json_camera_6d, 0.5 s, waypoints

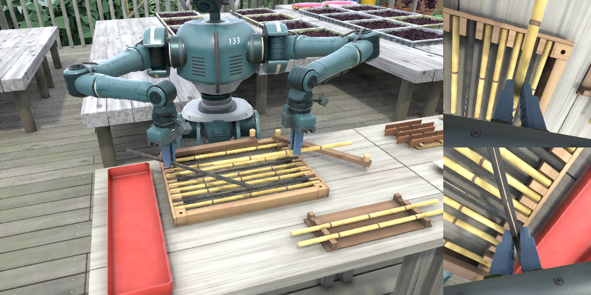R -151 40 1038, 3 88 48, -49 43 -76, 10. L 214 4 1029, 1 88 47, 27 45 -85, 10. Base. Camera 1429, -2 -88 -48
{"right": {"position": [-0.151, 0.040, 1.038], "rotation": [0.869, 0.216, -0.445, -0.494, 0.426, -0.758], "gripper": 0.010}, "left": {"position": [0.214, 0.004, 1.029], "rotation": [0.962, -0.137, 0.237, 0.274, 0.449, -0.850], "gripper": 0.010}, "base": [0.000, 0.000, 0.000]}

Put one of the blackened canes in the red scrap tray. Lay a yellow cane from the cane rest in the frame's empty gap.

{"right": {"position": [-0.243, 0.090, 0.958], "rotation": [0.435, 0.417, -0.798, -0.900, 0.226, -0.373], "gripper": 0.000}, "left": {"position": [0.071, -0.032, 1.138], "rotation": [0.963, -0.115, 0.243, 0.269, 0.448, -0.852], "gripper": 0.000}, "base": [0.000, 0.000, 0.000]}
